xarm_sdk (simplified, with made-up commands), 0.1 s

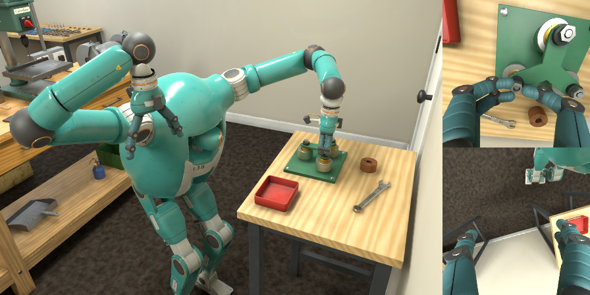R 281 -300 1161, 0 0 -100, 0 100 0, 126, tips 0 -75 146, 12 74 147, -12 74 147. L 472 257 938, -1 0 -100, -34 94 1, 10, tips 0 17 129, 12 -11 131, -12 -9 130. Base. Camera 957 -748 1591, -61 62 -50, 73 68 -5
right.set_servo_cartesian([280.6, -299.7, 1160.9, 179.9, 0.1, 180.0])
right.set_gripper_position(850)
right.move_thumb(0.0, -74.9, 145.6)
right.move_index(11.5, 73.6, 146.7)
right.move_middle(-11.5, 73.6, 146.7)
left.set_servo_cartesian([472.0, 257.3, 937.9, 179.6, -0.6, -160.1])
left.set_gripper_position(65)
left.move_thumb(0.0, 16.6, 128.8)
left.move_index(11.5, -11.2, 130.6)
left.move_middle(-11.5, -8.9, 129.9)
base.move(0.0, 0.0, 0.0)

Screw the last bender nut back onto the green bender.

right.set_servo_cartesian([280.4, -299.5, 1161.0, 179.9, 0.1, 180.0])
left.set_servo_cartesian([472.0, 257.3, 937.0, 179.6, -0.6, -166.6])
left.set_gripper_position(0)
left.move_thumb(0.0, 13.1, 127.3)
left.move_index(11.5, -6.2, 128.6)
left.move_middle(-11.5, -7.9, 128.9)
